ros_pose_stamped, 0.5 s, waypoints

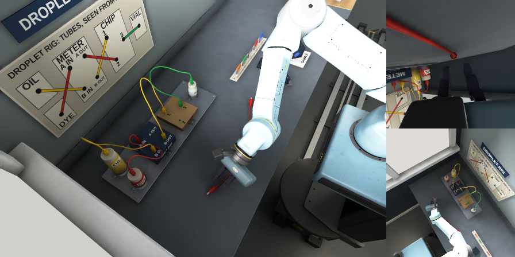R 443 419 887, 28 76 -59, -94 34 0, 22. Camera 351 620 1545, 32 -41 -85, -84 -54 -6
pose: {position: {x: 0.4428, y: 0.4185, z: 0.8872}, orientation: {x: -0.510, y: 0.731, z: 0.260, w: 0.371}}
gripper: {position: 0.0223}

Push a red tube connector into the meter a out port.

pose: {position: {x: 0.4488, y: 0.4350, z: 0.8660}, orientation: {x: -0.507, y: 0.734, z: 0.259, w: 0.372}}
